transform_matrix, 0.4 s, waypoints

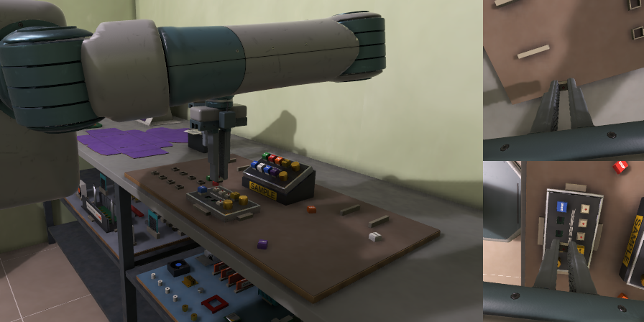R 471 0 100, 1 0 -100, 100 -3 1, 15. L 681 364 81, 0 0 -100, -99 15 0, 15. Base. Camera -46 -742 397, 59 75 -28, 79 -61 3
right matrix: 0.034 0.999 0.008 0.471 0.999 -0.034 -0.002 0.000 -0.002 0.008 -1.000 0.100; gripper: 0.015
left matrix: -0.151 -0.989 -0.001 0.681 -0.989 0.151 -0.005 0.364 0.005 0.000 -1.000 0.081; gripper: 0.015
base: 0.000 0.000 0.000

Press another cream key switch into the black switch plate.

right matrix: -0.007 1.000 0.005 0.462 1.000 0.007 0.003 0.005 0.003 0.005 -1.000 0.098; gripper: 0.008
left matrix: -0.151 -0.989 -0.001 0.681 -0.988 0.151 -0.004 0.363 0.004 0.000 -1.000 0.081; gripper: 0.007
